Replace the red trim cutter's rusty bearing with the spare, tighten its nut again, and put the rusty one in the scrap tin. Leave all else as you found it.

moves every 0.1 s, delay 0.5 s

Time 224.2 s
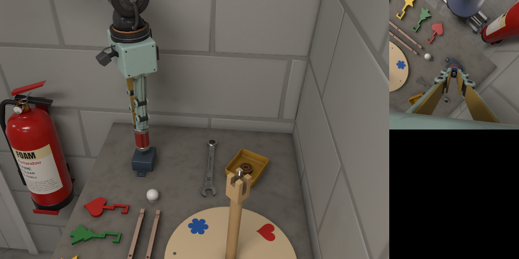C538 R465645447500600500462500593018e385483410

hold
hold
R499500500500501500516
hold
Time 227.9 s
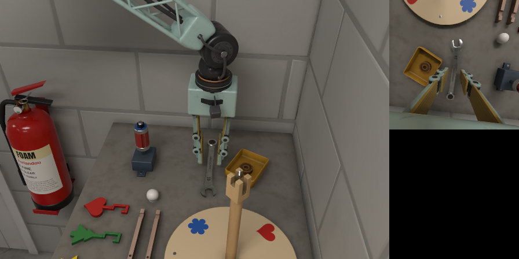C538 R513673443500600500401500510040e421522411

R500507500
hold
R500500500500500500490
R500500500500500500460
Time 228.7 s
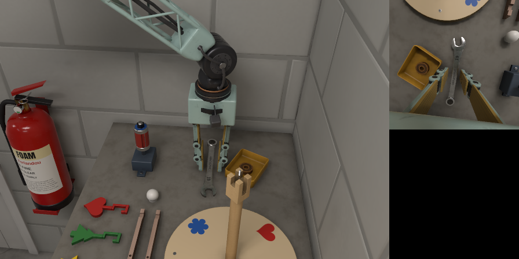C538 R514680443500600500400500509040e423526412

hold
hold
R499487500
R498472501500502500500
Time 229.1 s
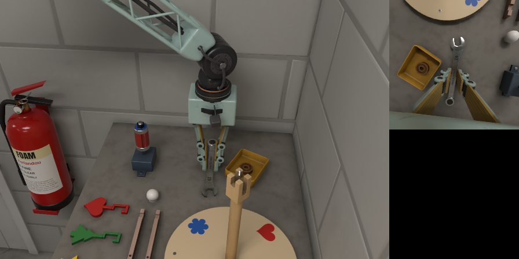C538 R514680443500600500400500509019e423526412

R495458505500507500500
R492453511500513501500
R486452517500521501500
R482455523499528501500
R479463526499531501500
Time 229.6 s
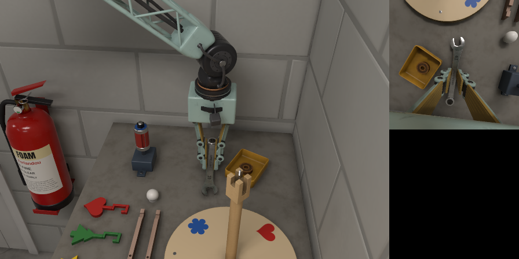C538 R513676443500600500400500509019e422524412

R478467528500533502500
R479469527500533502500
R479472526500531502500
R483485522500526501500
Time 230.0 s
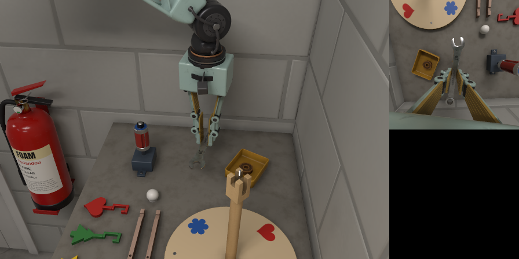C538 R508654450501600500408501539019e412510413

R487499516500520501500
R494512509500511501500
R497515503501504501500
R500511500
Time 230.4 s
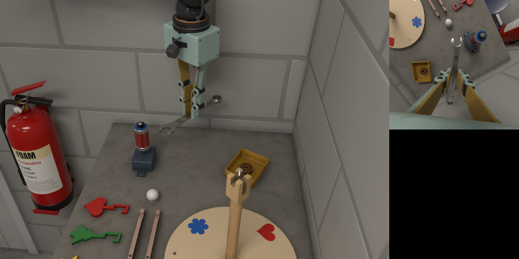C538 R499642460500600499433501575019e405504417

hold
R500499501
hold
hold
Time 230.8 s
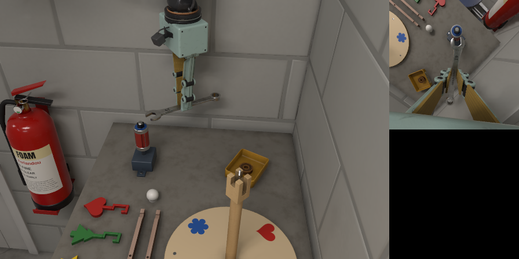C538 R495644466499600499454501589019e402503421

hold
R497499497
R493500495499501500500
R492499494
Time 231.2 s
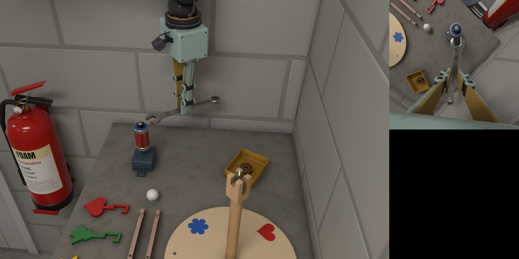C538 R495645466499600500454500589019e402503421

R492499494500501501500
R493499493
R493499494500500501500
R493499494
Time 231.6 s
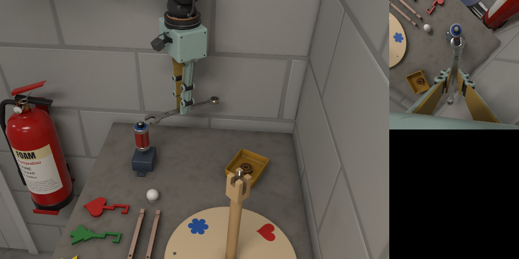C538 R494645465499600500454500589019e402503421

R493499494
R493500494
R493500495
R496499497
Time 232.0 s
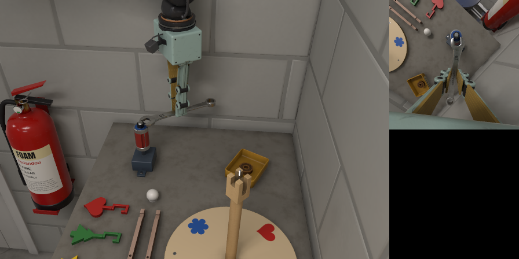C538 R490645462499600500455500589019e400499419

hold
hold
R500499497499504501500
R502499494500508501500
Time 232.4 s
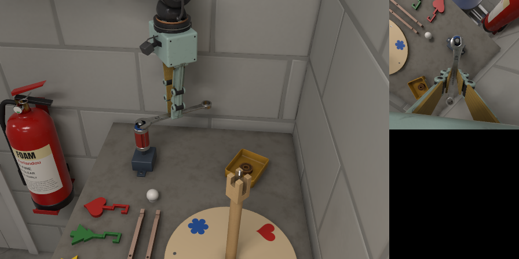C538 R488645460499600499455500589019e398498418

R502499493500509501500
R502499492500509501500
R502499492499510500500
R502499492499510500500
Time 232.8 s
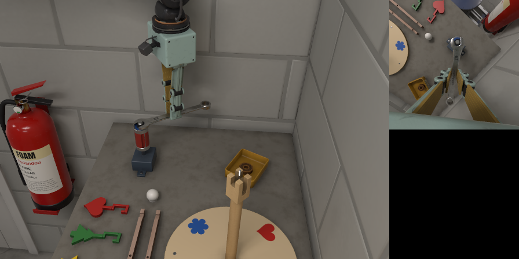C538 R487645459499600499456500590019e398497417

R501500492499509501500
R501500492500510501500
R501500491499510501500
R501500491499510501500
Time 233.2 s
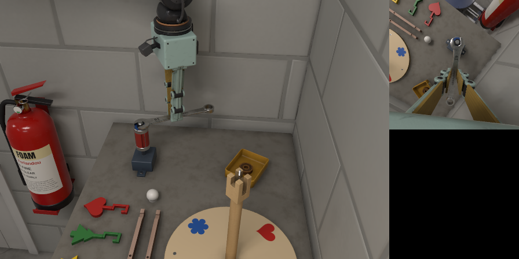C538 R489645456499600500468500595019e399497416

R500499491499510501500
R500499491499510501500
R500499493499508501500
R499499494499506501500
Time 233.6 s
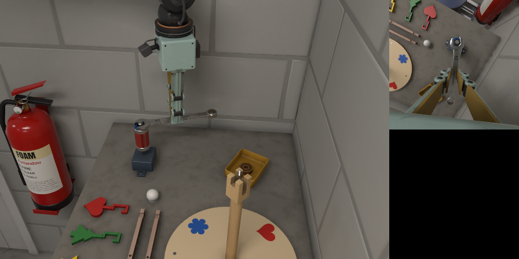C538 R490645454499600500480500598019e399497414

R499499495499505501500
R499499495499505501500
R499499495499505501500
R499499495499505501500
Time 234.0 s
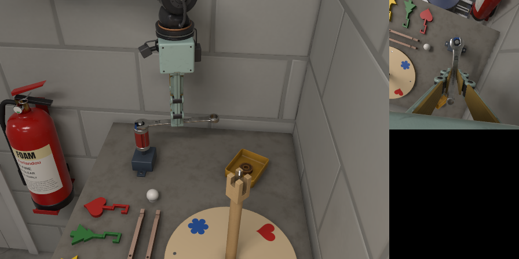C538 R490645451499600500491499600019e399496412

R499499493499507501500
R499499491499509501500
R499499490499510501500
R498499489499512501500
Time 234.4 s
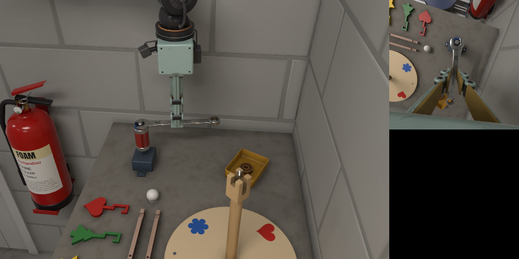C538 R490645450499600500496500600019e399496412

R500499500500498500500
hold
hold
hold
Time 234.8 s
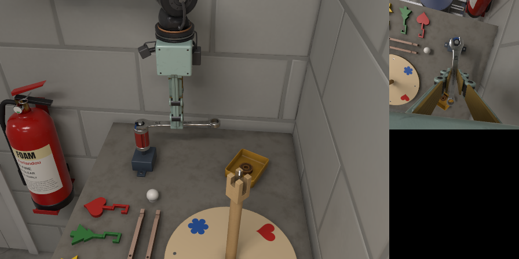C538 R490645449499600501502499600020e399495411

hold
R500499496499504500500
R500499495499506501500
R500499494499507501500
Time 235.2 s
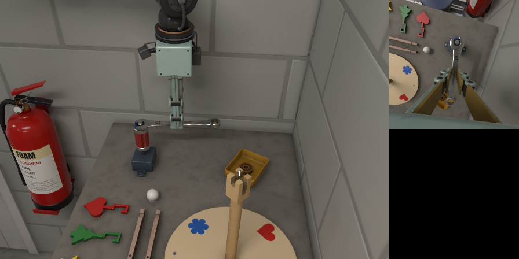C538 R490645449499600502500498600019e399495410

R500499493499508500500
hold
hold
R500499496499502501500
R500499499499499501500
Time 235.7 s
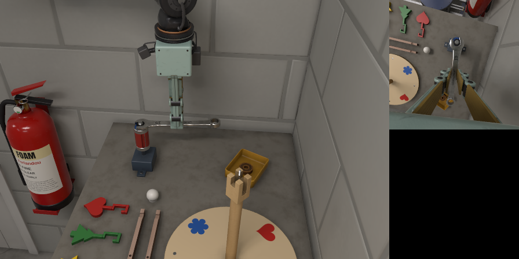C538 R490645449499600502501498600019e399495410

R500499501499496500500
R501499503499496500500
R509499505499497500500
R518497506
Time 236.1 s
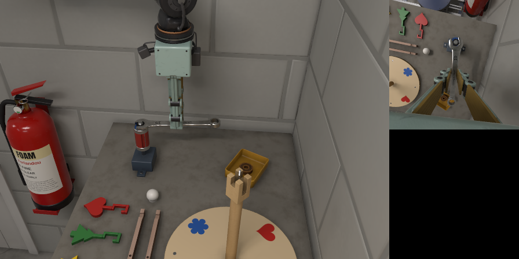C538 R490645449499600502504498600020e399495410

R517490505
R511483503500499499500
R507485500501493498500
R507493497501485499500
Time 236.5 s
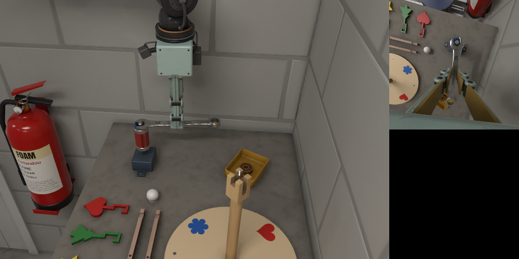C538 R491644449499600501498499600019e400497411

R510506494500477500500
R512516493500471500500
R514523492500468500500
R514522491500467499500
